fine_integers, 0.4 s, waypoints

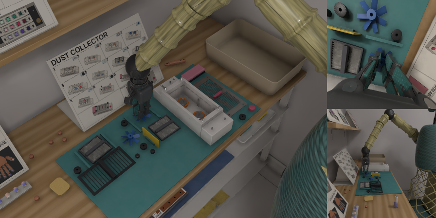R 779 -1 46, 0 0 -100, 100 -9 0, 15. Base. Camera 82 604 1124, 45 -47 -76, -73 -69 0
77872,-112,4631,23219,21147,26,1470,0,0,0

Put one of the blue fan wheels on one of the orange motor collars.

77456,-663,11141,23225,21154,30,0,-1,0,-3
